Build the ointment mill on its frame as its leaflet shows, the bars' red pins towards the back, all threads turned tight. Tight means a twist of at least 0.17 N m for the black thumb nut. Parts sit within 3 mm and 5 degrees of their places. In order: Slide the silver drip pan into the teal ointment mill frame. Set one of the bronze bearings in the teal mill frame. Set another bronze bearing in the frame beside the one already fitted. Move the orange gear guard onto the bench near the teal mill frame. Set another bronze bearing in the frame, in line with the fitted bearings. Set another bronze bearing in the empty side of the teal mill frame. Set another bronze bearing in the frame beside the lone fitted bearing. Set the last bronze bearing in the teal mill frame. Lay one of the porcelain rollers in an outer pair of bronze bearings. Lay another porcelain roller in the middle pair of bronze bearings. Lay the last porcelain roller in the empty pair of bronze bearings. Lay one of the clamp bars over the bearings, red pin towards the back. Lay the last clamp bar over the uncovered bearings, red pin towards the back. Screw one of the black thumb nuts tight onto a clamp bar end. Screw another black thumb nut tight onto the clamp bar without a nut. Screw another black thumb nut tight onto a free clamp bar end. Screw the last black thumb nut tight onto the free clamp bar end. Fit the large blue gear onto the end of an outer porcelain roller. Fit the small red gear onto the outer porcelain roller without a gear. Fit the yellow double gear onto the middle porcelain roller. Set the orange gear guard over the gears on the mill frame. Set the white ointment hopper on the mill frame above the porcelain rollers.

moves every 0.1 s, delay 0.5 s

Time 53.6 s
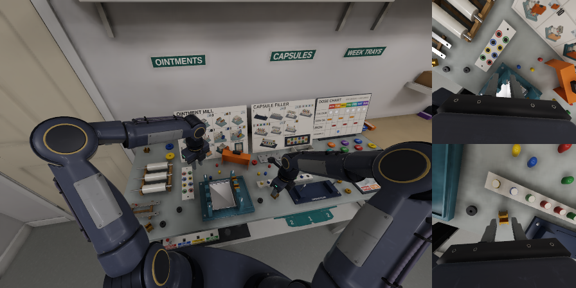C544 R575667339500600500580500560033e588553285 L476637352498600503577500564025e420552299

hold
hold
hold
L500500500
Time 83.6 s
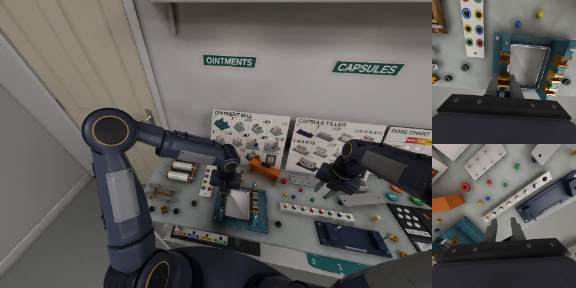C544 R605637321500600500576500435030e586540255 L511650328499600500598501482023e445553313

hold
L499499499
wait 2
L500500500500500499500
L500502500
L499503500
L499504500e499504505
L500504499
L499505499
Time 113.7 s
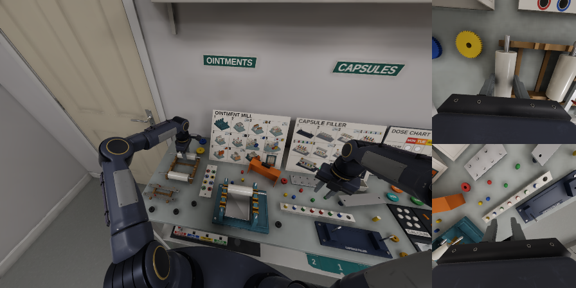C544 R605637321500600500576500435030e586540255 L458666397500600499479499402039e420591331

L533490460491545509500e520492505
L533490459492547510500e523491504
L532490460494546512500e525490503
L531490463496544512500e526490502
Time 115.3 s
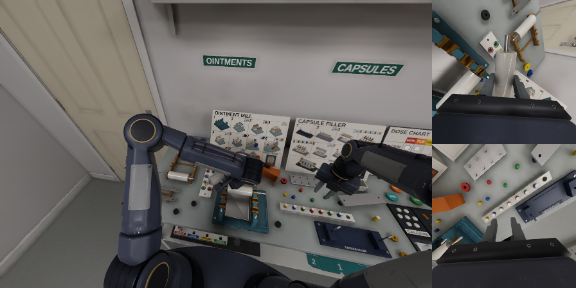C544 R605637321500600500576500435030e586540255 L509639343468578553459438567039e455565326

L504516496501505500500
hold
L498499499
hold
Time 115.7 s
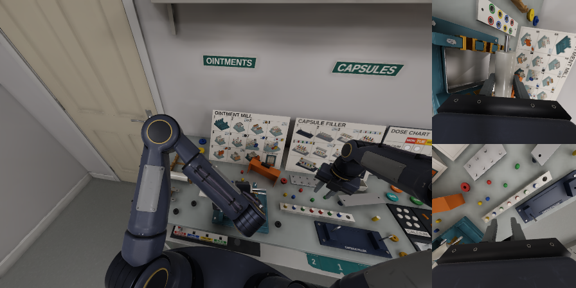C544 R605637321500600500576500435030e586540256 L528645328510565575509424564039e470566326

hold
hold
hold
L498498499
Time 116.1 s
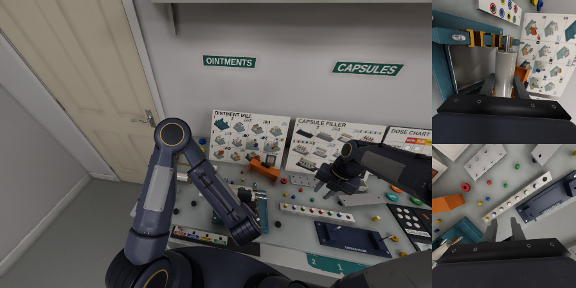C544 R605637321500600500576500435030e586540256 L529649327513565575512424564039e473569327

L497498500
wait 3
L499499498
L499500498
L498501498501501499500
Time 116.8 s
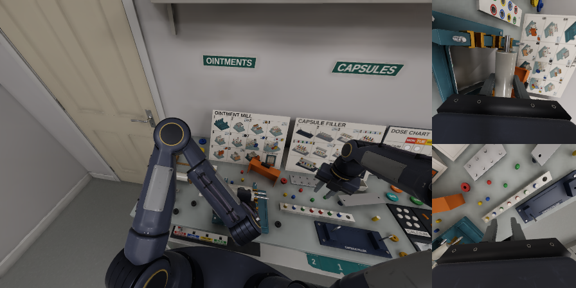C544 R605637321500600500576500435030e586540256 L529649327513565575512424564039e472569327

L498501497
L498502497
L499503497
L499504498
L499504499
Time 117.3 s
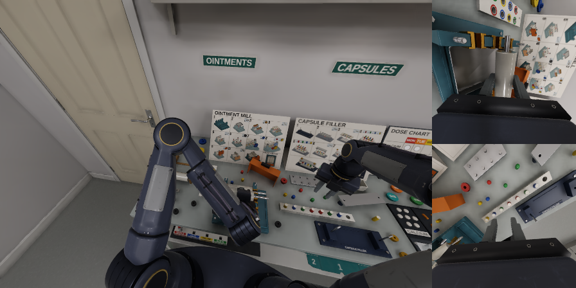C544 R605637321500600500576500435030e586540256 L528650327513564575511424563039e472569327

L499504499
L499503499
L499503499
L499504499
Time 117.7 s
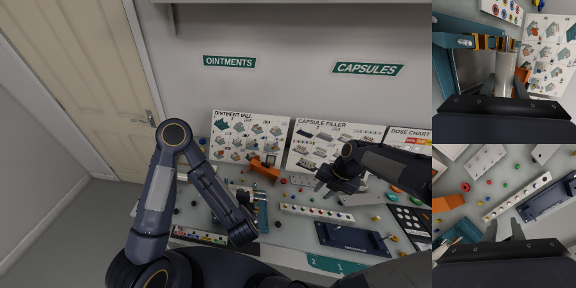C544 R605637321500600500576500435030e586540256 L528651326514564575512423563039e474570327

L499504499
L499504499
L499503499
L499503499e502507504
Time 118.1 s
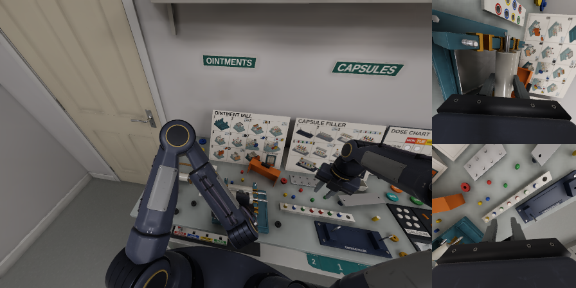C544 R605637321500600500576500435030e586540256 L528654327514564575512423563039e475572328

L499503499e501506504
hold
L499501499
hold
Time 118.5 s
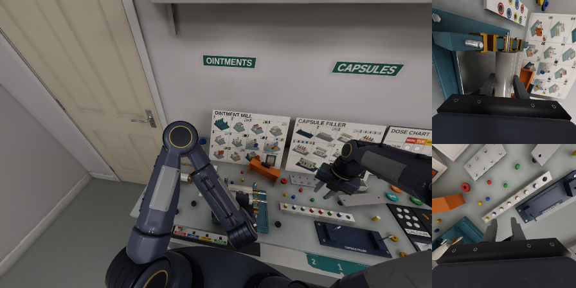C544 R605637321500600500576500435030e586540256 L528656327514564575512423563039e477573328

hold
L499499499500500500500
hold
hold
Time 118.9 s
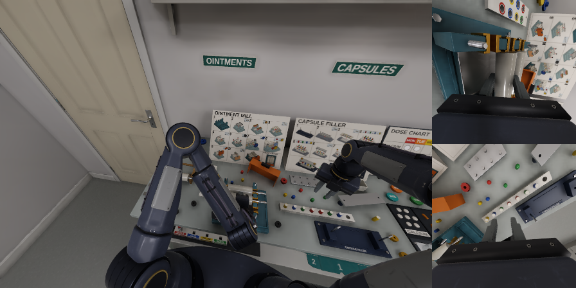C544 R605637321500600500576500435030e586540256 L528657327514564576512423563039e477575329

hold
hold
hold
hold
hold
L499499499500500500510
L499499499500500500508
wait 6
L498496492499500499500
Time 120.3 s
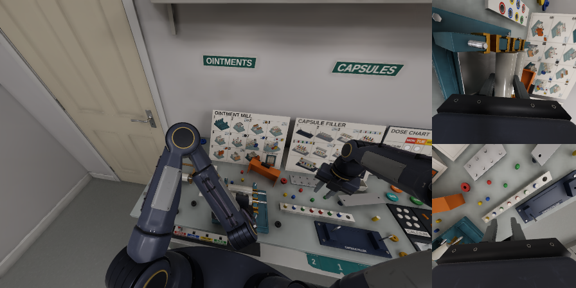C544 R605637321500600500576500435030e586540256 L528657327514564576512423563041e477575329

L496490486499500499503
L494477486499498499500
L490466491498493500500e483478489
L477468503494480500500e473481493
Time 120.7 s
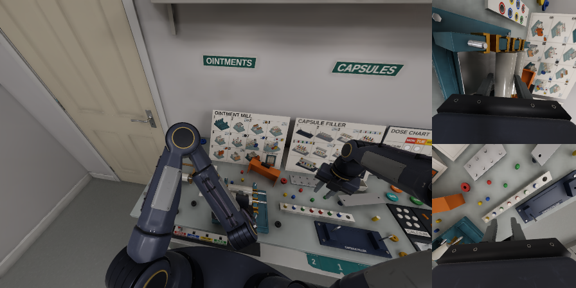C544 R605637321500600500576500435030e586540256 L528657327514564576512423563047e477575329

L463475515490466500500e467486496
L456481520488459499500e464491498
L456485519488457497500e464492496
L455489518489454495500e465486489
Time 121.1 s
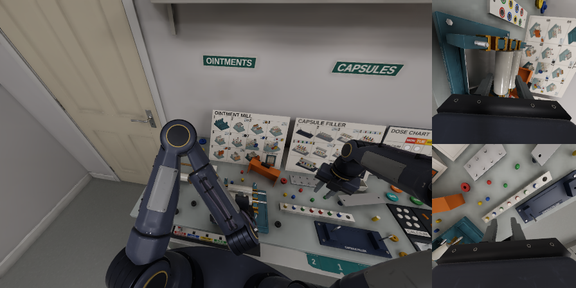C544 R605637321500600500576500435030e586540256 L526650322513565575509424564050e476570327

L457495516490455493500
L460501516492456491500
L460507517493456490500
L461512518495455489500
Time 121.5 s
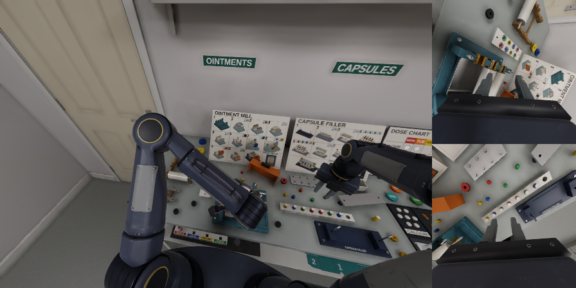C544 R605637321500600500576500435030e586540256 L511640328478576561473435571050e463564324

L463515518497455488500
L465516518499456488500e465507494
L466516519501457488500e466507492
L466516521503456488500e468505488
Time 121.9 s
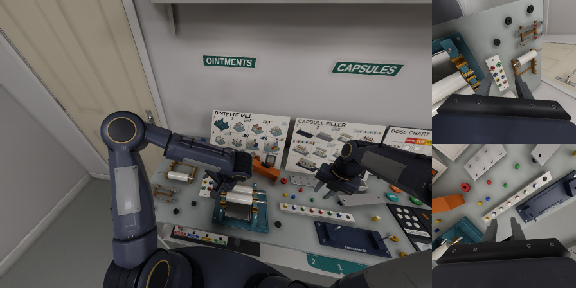C544 R605637321500600500576500435030e586540256 L491639337457588520420452537050e443560320

L467515522505457489500e472502486
L466515523507455490500e474501484
L467515523509457492500e479501485
L467515524510458494500
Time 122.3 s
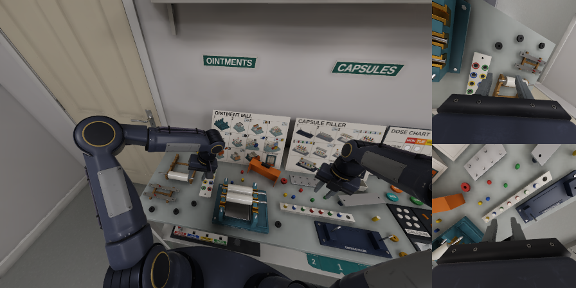C544 R605637321500600500576500435030e586540256 L477646345468595494407468484050e431562318

L468516523510460495500
L477521516508471497500
L489524508504485499500
L497515502
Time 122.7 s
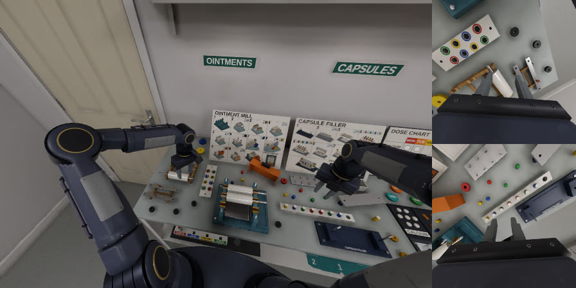C544 R605637321500600500576500435030e586540255 L463653355491599488435485425050e418563312

hold
hold
hold
L500500499
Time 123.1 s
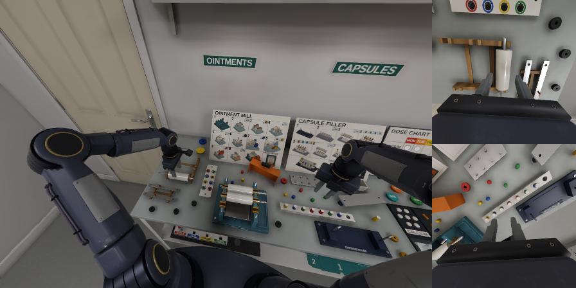C544 R605637321500600500576500435030e586540256 L451663364501600499481499402050e412565308

hold
hold
hold
L501499498
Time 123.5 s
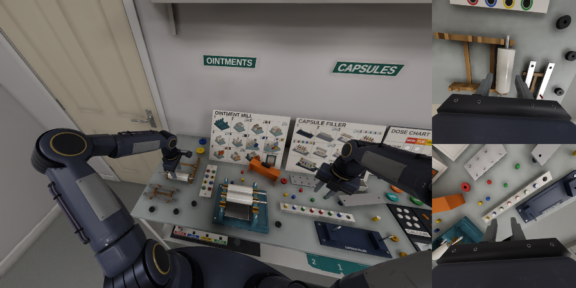C544 R605637321500600500576500435030e586540255 L451664364501600499481499402050e412565309

hold
L501499499
hold
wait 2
L500504498501499500500
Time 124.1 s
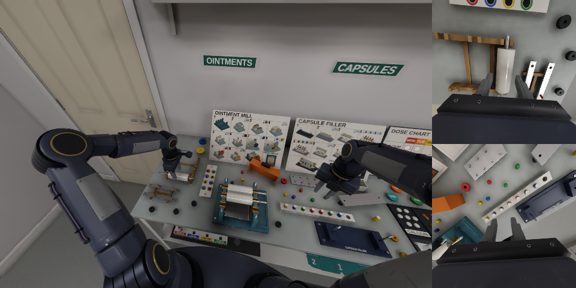C544 R605637321500600500576500435030e586540255 L451664364501600499481499402050e412565309

L500509498501499501500
L500513499
L500514499
L500512499
L500507499501500500500
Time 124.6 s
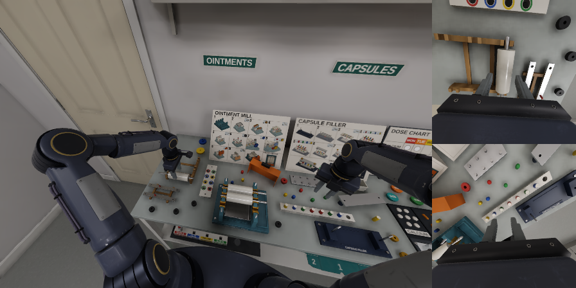C544 R605637321500600500576500435030e586540255 L451664364501600499481500402050e412565309

L500502499
L500500499
hold
L500499499500500500460
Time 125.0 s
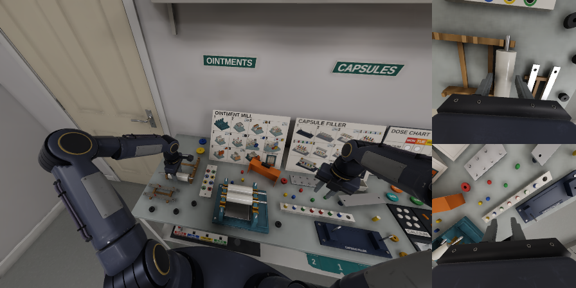C544 R605637321500600500576500435030e586540255 L451670363500600500482500402050e413567311

L500499499500500500460
L500499499500500500460
L500500499500500500460
L500500499500500500490
L500500499500500500490
L500500499500500500490
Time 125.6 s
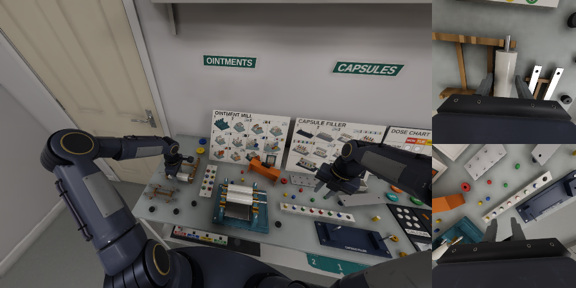C544 R605637321500600500576500435030e586540255 L451672363500600500481500402050e413568312

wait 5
L500492499
L500481499
L502466498500502500500
L505455496499505500500e501484484
L510456491497513501500
